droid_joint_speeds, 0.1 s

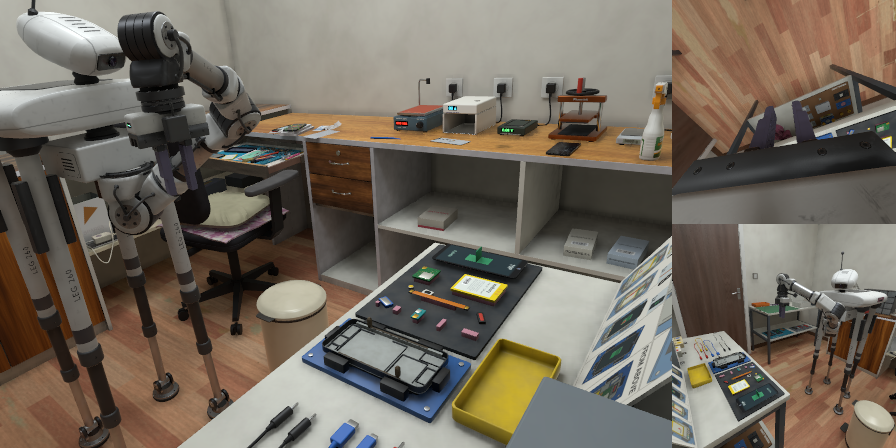R joints -37 124 64 86 54 113 -50, 653 -134 212, 0 0 -100, 26 97 0, 24. Torso joints 380. Base. Camera 1300 -560 419, -57 73 -38, 80 59 -9

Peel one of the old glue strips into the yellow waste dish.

[0.02, 0.00, 0.02, -0.01, 0.01, 0.00, 0.00, 0.78, 0.000, 0.146, -0.165, 0.25]
